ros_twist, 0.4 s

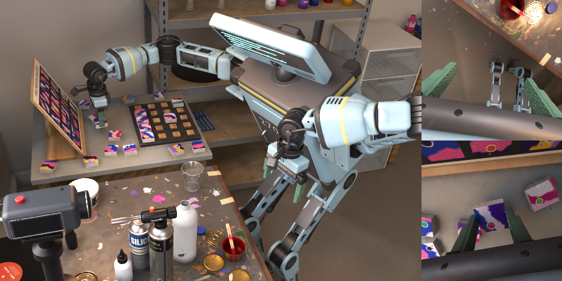R 506 -588 56, 1 -1 -100, -22 -98 1, 45. L 325 218 212, 0 -2 -100, 0 -100 2, 110. Base. Camera 1082 816 1026, -52 -63 -58, -80 60 5

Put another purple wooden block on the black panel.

right_twist: {linear: {x: -0.174, y: 0.183, z: 0.017}, angular: {x: -0.01, y: -0.01, z: -0.14}}
right_gripper: {position: 0.033}
left_twist: {linear: {x: 0.000, y: 0.000, z: 0.000}, angular: {x: 0.00, y: 0.00, z: 0.00}}
left_gripper: {position: 0.110}
cmd_vel: {linear: {x: 0.000, y: 0.000}, angular: {z: 0.000}}
